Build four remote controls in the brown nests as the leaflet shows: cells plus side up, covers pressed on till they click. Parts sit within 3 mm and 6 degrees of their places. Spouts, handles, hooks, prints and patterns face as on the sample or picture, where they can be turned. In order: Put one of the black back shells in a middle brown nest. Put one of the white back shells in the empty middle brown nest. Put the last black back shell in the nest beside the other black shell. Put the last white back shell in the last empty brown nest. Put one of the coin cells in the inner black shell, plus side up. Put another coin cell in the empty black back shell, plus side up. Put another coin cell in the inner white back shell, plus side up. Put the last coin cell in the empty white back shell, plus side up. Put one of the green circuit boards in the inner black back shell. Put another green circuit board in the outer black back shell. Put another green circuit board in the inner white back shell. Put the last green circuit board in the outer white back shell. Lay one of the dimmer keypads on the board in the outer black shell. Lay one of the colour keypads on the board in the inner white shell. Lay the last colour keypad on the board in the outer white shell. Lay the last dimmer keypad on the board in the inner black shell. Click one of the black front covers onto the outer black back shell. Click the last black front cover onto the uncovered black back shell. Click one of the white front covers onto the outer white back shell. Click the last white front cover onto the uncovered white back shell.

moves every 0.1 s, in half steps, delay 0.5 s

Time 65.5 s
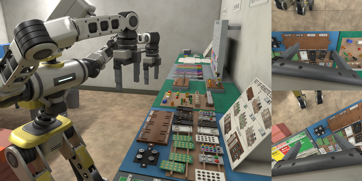C517 R492550431500600500547500588110e436506386 L518569514500600500547500588110e476521573

hold
B500500502
B500500508
B501500517
B501500526
L499500502 B502500535
L499500502 B502500543
R501500503 B502500550
B502500556
L499500502 B502500562
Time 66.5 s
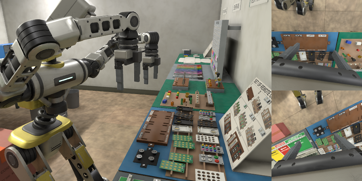C517 R493550433500600500545500589110e438506387 L517569517500600500544500590110e474521574

B503500568
B503500573
B503501577
B503501580
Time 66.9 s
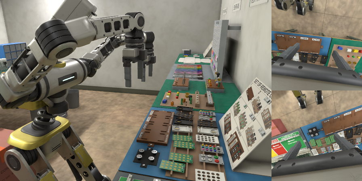C517 R498550444500600500533500594110e449506392 L511569530500600500533500594110e461521582

R499500502 B504500583
B504500584
B504500584
B503500583
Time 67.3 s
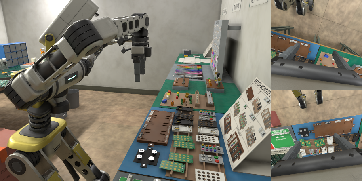C517 R503550464500600500514500599110e465506403 L498569551500600500514500599110e439521592

B503500582
L498500499 B503500579
B503500576
L500500500 B503501572
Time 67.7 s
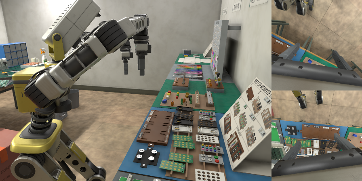C517 R503550489500600500490500599110e482506421 L478569572500600500489500599110e411522597

B503501567
B503500561
B502500554
B502500547
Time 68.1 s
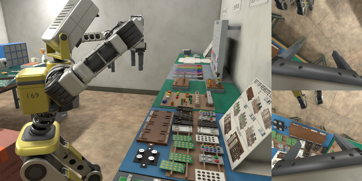C517 R498550513500600500466500594110e493506441 L453569587500600500466500594110e381522595

B502500540
R501500498 L502500501 B501500532
B501500524
B501500515
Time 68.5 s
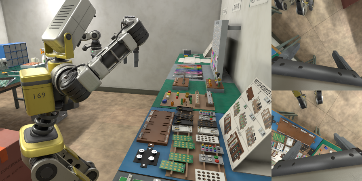C517 R489550531500600500448500585110e499506461 L430569595500600500447500585110e358522589

R503500499 L503500499 B501500507
B507500501
B519500500
B534500500
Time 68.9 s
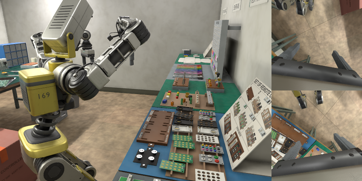C517 R482550541500600500437500578110e500506472 L415569598500600500437500578110e345521582

B547500500
B556500500
B561500500
B560500500
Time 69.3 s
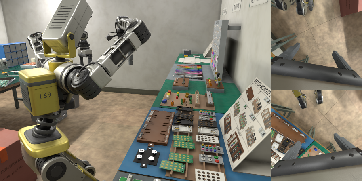C517 R481550543500600500435500576110e501506475 L412569598500600500435500576110e343521581

B555500500
B546500501
B534500501
B519500500
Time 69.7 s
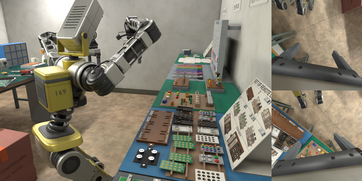C517 R495550555500600500435500576110e515506487 L427569610500600500435500576110e357521593

R496498498 B505500498
B499500492
B499500483
B501500473
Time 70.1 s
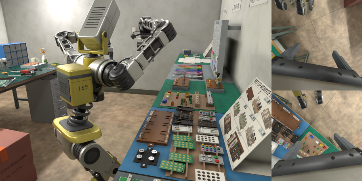C517 R513550571500600500435500576110e533506503 L445569626500600500435500576110e375521608

B502500463
R501500498 L503500499 B503500455
B503500447
R503500499 B503500440
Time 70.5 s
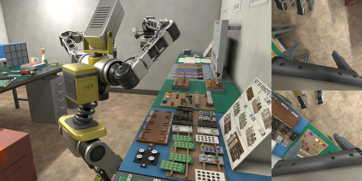C517 R517550573500600500436500577110e537506505 L449569629500600500436500577110e379521612

B504500433
B504500428
L502500501 B504500424
B504499421
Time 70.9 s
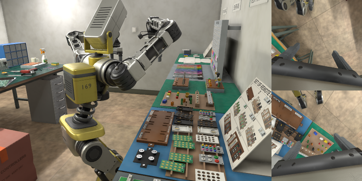C517 R524550566500600500444500583110e537506496 L462569628500600500444500583110e391521618

B504499418
R501500498 L501500498 B504500417
B504500418
B504500420
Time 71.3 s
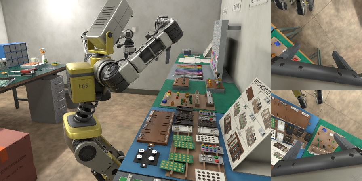C517 R536550550500600500461500592110e535506478 L488569622500600500461500592110e416521627

B504499422
B503500426
B503500431
L499500502 B503500437
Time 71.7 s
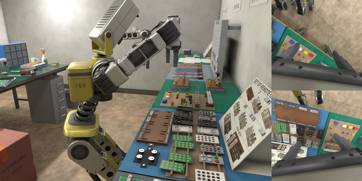C517 R546550527500600500484500599110e527506458 L516569609500600500484500599110e448520631

R499500502 B503500444
B503500452
B502500460
L499500502 B501500469
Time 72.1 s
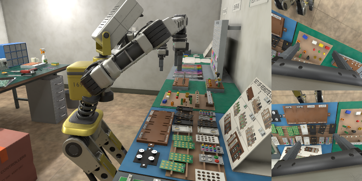C517 R549550503500600500508500600110e516506440 L540569590500600500507500600110e478520627

B501500478
R501500503 B501500488
L499500502
hold
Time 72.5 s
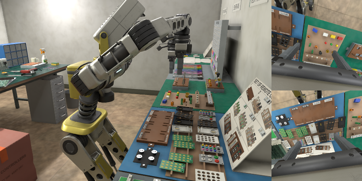C517 R549550486500600500525500597110e505506430 L554569573500600500524500597110e500520620

hold
hold
R500500500
hold
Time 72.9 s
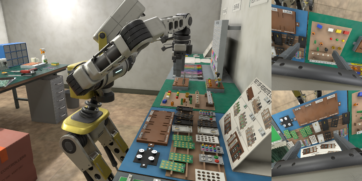C517 R547550479500600500531500595110e500506426 L559569566500600500531500595110e508521616

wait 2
L501500503500498500500
L499502506498496499500
L499504513497494501500
L499506517496492500500e489514510
L502508521496490500500e485516513
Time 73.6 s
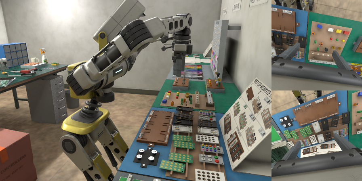C517 R548550479500600500531500595110e500506426 L559569566500600500531500595110e508521617

L499512522493488501500e486526516
L499516522493486501500e488532517
L500518520490486502500e491538516
L502522516490486502500e493546516
